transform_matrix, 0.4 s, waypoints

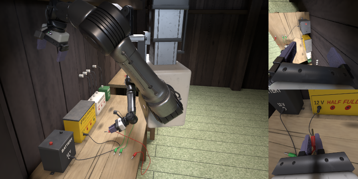R 260 -299 101, 88 2 -48, 2 -100 0, 15. L 486 31 735, 38 -18 -91, 79 -45 42, 94. Base. Camera 243 834 887, -12 -91 -39, -99 13 0
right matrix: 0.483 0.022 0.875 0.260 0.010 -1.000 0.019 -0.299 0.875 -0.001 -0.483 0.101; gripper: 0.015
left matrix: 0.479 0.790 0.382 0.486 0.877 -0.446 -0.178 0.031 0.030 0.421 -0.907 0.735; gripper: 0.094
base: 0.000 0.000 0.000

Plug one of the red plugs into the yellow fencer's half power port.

right matrix: 0.464 -0.278 0.841 0.344 -0.136 -0.961 -0.242 -0.372 0.875 -0.002 -0.484 0.075; gripper: 0.000
